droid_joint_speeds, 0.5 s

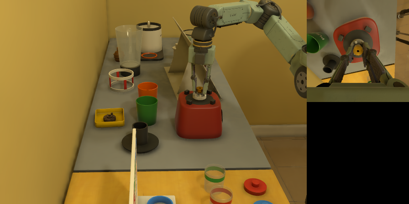R joints 68 112 -71 119 -62 95 152, 607 -12 168, 0 0 -100, -99 11 0, 25. Torso joints 585. Base. Camera 563 1190 700, 15 -88 -45, -99 -17 0

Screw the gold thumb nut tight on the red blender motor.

[-0.06, -0.16, 0.08, 0.00, -0.09, 0.15, -0.94, 0.69, 0.000, 0.000, 0.000, 0.000]
